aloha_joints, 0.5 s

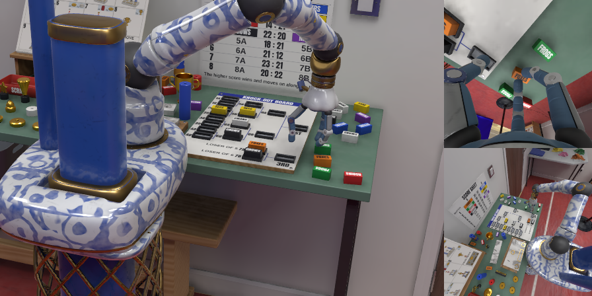R joints -81 -54 -121 101 -53 58 58, 305 -401 65, 0 2 -100, 21 -98 -1, 45, tips 0 -60 147, 13 8 146, -13 8 146. Torso joints 584. Base. Camera -1269 -551 764, 88 22 -43, 26 -96 4
[-1.407, -0.935, -2.120, 1.771, -0.925, 1.015, 1.011, 0.32, 0.000, -0.060, 0.147, 0.013, 0.008, 0.146, -0.013, 0.008, 0.146, 0.584, 0.000, 0.000, 0.000]

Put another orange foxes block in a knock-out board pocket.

[-1.416, -1.023, -2.154, 1.616, -0.959, 1.056, 0.873, 0.32, 0.000, -0.061, 0.147, 0.013, 0.008, 0.146, -0.013, 0.008, 0.146, 0.584, 0.000, 0.000, 0.000]
